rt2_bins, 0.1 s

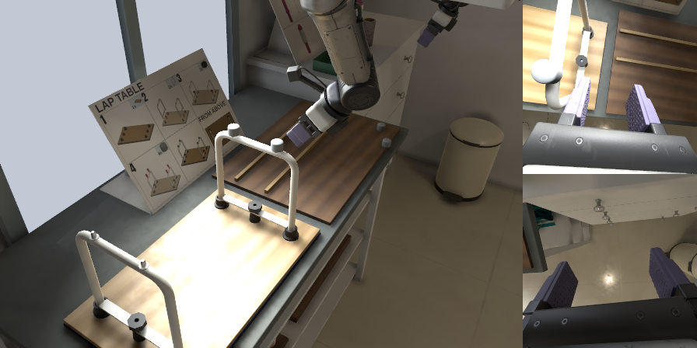R 201 -378 216, 42 6 -91, 14 -99 0, 94. L 184 460 255, 61 3 -79, 5 -100 0, 48. Base. Camera -226 1188 760, 46 -65 -60, -81 -58 1

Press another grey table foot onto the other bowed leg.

0 128 128 128 128 128 128 0 126 112 118 129 128 117 125 128 128 128
